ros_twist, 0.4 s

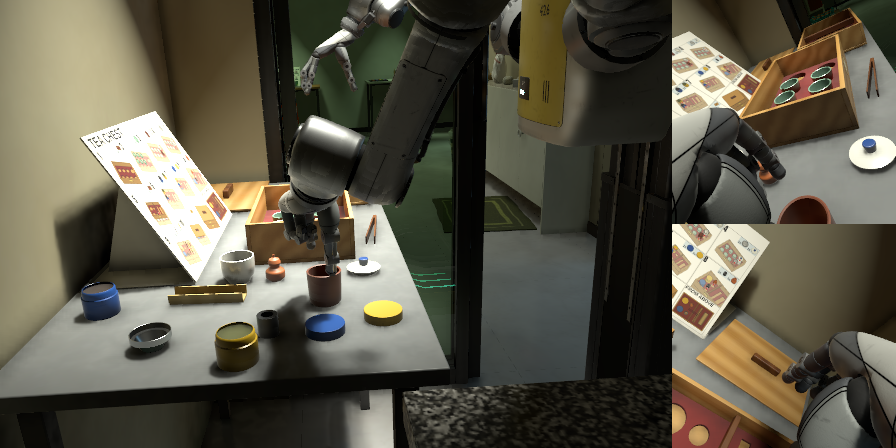R 486 -491 284, 0 0 -100, 100 0 0, 104, tips 9 -10 133, 25 112 135, 7 113 135, -11 113 131. L 516 198 82, -8 -23 -97, -44 88 -17, 42, tips 12 -11 134, 17 -91 135, 7 -47 80, -11 -43 72. Base. Camera 489 986 372, 0 -95 -30, -100 1 -5

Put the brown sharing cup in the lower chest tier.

right_twist: {linear: {x: 0.000, y: 0.000, z: 0.000}, angular: {x: 0.00, y: 0.00, z: 0.00}}
right_gripper: {position: 0.104}
right_thumb: {thumb_x: 0.000, thumb_y: 0.000, thumb_z: 0.000}
right_index: {index_x: 0.000, index_y: 0.000, index_z: 0.000}
right_middle: {middle_x: 0.000, middle_y: 0.000, middle_z: 0.000}
right_ring: {ring_x: 0.000, ring_y: 0.000, ring_z: 0.000}
left_twist: {linear: {x: 0.001, y: 0.000, z: -0.072}, angular: {x: 0.00, y: 0.00, z: 0.00}}
left_gripper: {position: 0.030}
left_thumb: {thumb_x: 0.004, thumb_y: -0.023, thumb_z: 0.000}
left_index: {index_x: 0.000, index_y: 0.026, index_z: 0.000}
left_middle: {middle_x: 0.000, middle_y: 0.000, middle_z: 0.000}
left_ring: {ring_x: 0.000, ring_y: 0.000, ring_z: 0.000}
cmd_vel: {linear: {x: 0.000, y: 0.000}, angular: {z: 0.000}}
